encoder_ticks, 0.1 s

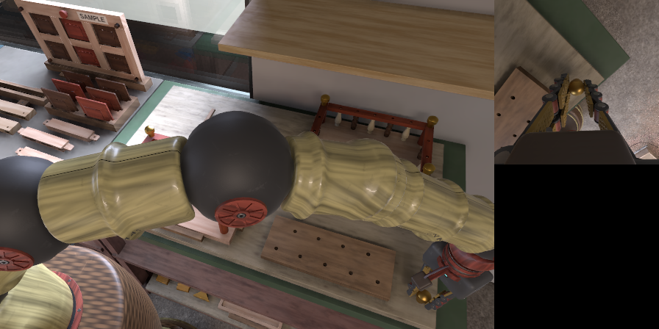R joints 78 49 21 55 0 54 -20, 184 -747 878, 0 0 -100, -85 -52 0, 24. Torso joints 252. Camera -93 -439 1623, 62 11 -77, 11 -99 -5
2941,2605,2291,2674,2051,2662,1821,24,252

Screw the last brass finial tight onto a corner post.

2923,2524,2328,2755,2051,2627,1753,14,252
